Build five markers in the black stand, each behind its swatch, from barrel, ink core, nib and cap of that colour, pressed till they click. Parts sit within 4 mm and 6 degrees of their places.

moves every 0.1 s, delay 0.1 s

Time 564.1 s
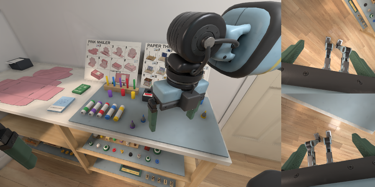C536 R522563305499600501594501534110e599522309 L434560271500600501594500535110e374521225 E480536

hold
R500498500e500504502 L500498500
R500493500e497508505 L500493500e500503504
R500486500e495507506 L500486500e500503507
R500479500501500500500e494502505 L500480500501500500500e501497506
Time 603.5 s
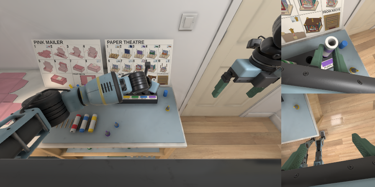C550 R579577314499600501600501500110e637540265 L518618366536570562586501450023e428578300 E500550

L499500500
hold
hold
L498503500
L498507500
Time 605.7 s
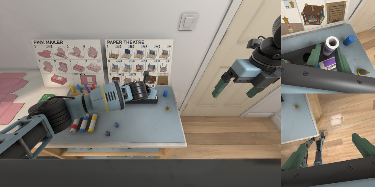C550 R579577314499600501600501500110e637540265 L517630367536569563587500450036e429584297 E500550

L499491498
L498475496
L496459495e489481508
L495451494e488476510
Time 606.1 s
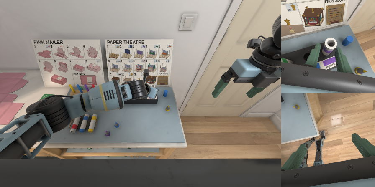C550 R579577314499600501600501500110e637540265 L517625366536569563587500450036e428582298 E500550

L496447493e490475509
L495446492e491475508
L489458491496500500500
L477483488488499500500
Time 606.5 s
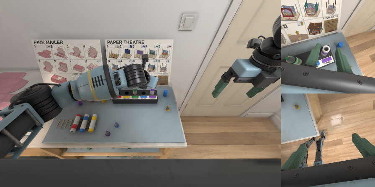C550 R579577314499600501600501500110e637540265 L515603363536569563587500450036e423571302 E500550

L469500486483498500497
L465507485482498501500
L464510484481498501500
L464511484481497501500
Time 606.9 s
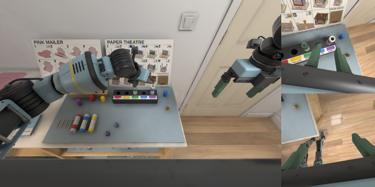C550 R579577314499600501600501500110e637541265 L503600356535581548588490453033e414568301 E500550

L465512484481497502500
L465512485481497503500e482496494
L464511485481497503500e483495494
L464511484481497503500
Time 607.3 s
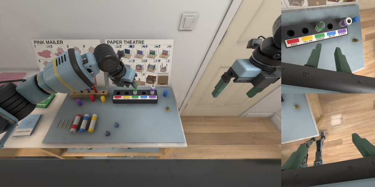C550 R579577314499600501600501500110e637540265 L488605349531592524590479461033e405567297 E500550

L464511484481496504500
L464511484481496505500
L465510485482496505500
L465511485482496505500
